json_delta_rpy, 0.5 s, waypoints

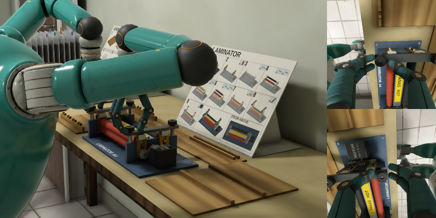R 343 -131 912, 0 -2 -100, -100 7 0, 31, tips 0 -25 146, 12 23 146, -12 23 147. L 347 147 914, 0 1 -100, 100 -9 0, 30, tips 0 24 146, 12 -22 146, -12 -23 146. Base. Camera -273 -1378 1308, 48 84 -24, 87 -50 0

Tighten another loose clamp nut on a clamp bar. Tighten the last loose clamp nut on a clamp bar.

{"right": {"position": {"x": 1.3, "y": 16.0, "z": 2.9}, "rotation": {"roll": 1.6, "pitch": -0.3, "yaw": 19.1}, "grip": 0.23, "thumb": {"thumb_x": 0.0, "thumb_y": 2.1, "thumb_z": -0.5}, "index": {"index_x": 0.0, "index_y": 0.1, "index_z": -0.1}, "middle": {"middle_x": 0.0, "middle_y": 0.0, "middle_z": 0.1}}, "left": {"position": {"x": -1.1, "y": 4.7, "z": -0.4}, "rotation": {"roll": -0.6, "pitch": 0.1, "yaw": 17.8}, "grip": 0.23, "thumb": {"thumb_x": 0.0, "thumb_y": 0.1, "thumb_z": 0.0}, "index": {"index_x": 0.0, "index_y": -0.1, "index_z": -0.1}, "middle": {"middle_x": 0.0, "middle_y": 0.7, "middle_z": -0.1}}, "base": {"forward": 0.0, "left": -0.2, "turn_left": 0.0}}
